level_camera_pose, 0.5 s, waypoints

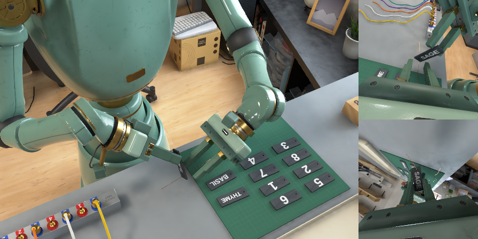R -17 667 501, 81 59 3, -44 57 69, 24. L 32 703 496, -72 53 -45, -53 0 85, 30. Camera 744, 0 74 68, 100 0 0
R496667375581559503456557569024 L508676374428553455447500585030

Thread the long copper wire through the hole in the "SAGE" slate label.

R495667375581559503452561563000 L522661383428553455447500585030
